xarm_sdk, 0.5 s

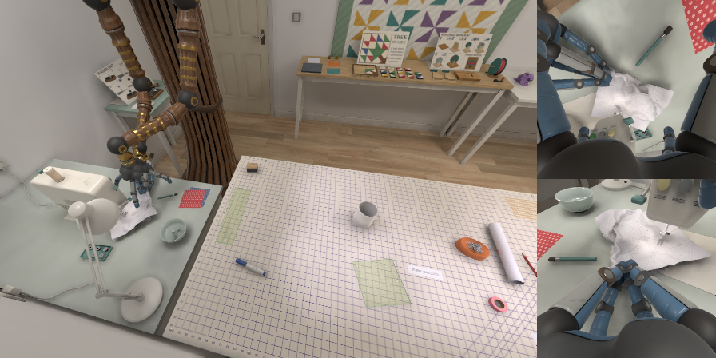R 643 -28 833, 81 42 -41, 7 -76 -65, 0, tips 0 -9 183, 12 -2 184, -2 8 183, -14 1 182. L 661 37 919, 2 -5 -100, -36 93 -5, 195, tips 0 137 159, 138 0 162, 0 -139 162, -138 0 162. Base. Camera 1219 893 1811, -63 -17 -76, -23 97 -4
right.set_servo_cartesian([643.1, -28.1, 833.1, -122.2, -40.3, -40.7])
right.set_gripper_position(0)
right.move_thumb(0.0, -9.0, 182.6)
right.move_index(11.6, -1.5, 184.3)
right.move_middle(-1.9, 8.1, 182.8)
right.move_ring(-14.4, 1.0, 181.9)
left.set_servo_cartesian([660.8, 37.3, 918.8, -176.9, 0.1, -158.8])
left.set_gripper_position(850)
left.move_thumb(0.0, 136.5, 158.6)
left.move_index(138.5, 0.0, 161.7)
left.move_middle(0.0, -138.7, 161.7)
left.move_ring(-138.1, 0.0, 161.9)
base.move(0.0, 0.0, 0.0)

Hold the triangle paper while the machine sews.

right.set_servo_cartesian([644.7, -27.1, 832.2, -122.2, -40.2, -41.1])
right.move_thumb(0.0, 6.2, 174.5)
right.move_index(-11.3, 0.1, 173.2)
right.move_middle(0.0, -12.9, 171.7)
right.move_ring(5.2, 0.4, 170.6)
left.set_servo_cartesian([660.6, 37.4, 918.9, -176.9, 0.1, -158.8])
left.move_thumb(0.0, 137.1, 158.2)
left.move_index(138.8, 0.1, 161.1)
left.move_middle(0.1, -138.6, 161.8)
left.move_ring(-138.3, 0.0, 161.7)
base.move(0.1, 0.0, 0.0)
